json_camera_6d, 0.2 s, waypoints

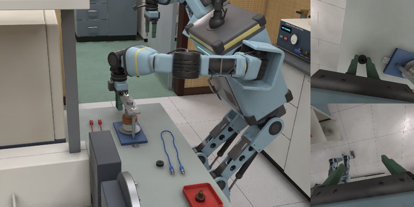R -26 -382 2037, -4 91 41, -30 -41 86, 110. L -153 10 1597, -4 91 41, 33 40 -85, 24. Base. Camera 716, 4 -91 -42
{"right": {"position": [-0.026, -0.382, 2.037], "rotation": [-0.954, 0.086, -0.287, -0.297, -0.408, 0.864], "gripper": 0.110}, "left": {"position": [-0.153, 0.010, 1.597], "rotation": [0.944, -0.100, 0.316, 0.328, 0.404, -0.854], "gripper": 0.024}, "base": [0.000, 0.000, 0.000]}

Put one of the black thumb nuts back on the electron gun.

{"right": {"position": [-0.026, -0.382, 2.037], "rotation": [-0.954, 0.086, -0.287, -0.297, -0.408, 0.864], "gripper": 0.110}, "left": {"position": [-0.147, -0.019, 1.568], "rotation": [0.758, -0.241, 0.607, 0.651, 0.338, -0.679], "gripper": 0.014}, "base": [0.000, 0.000, 0.000]}
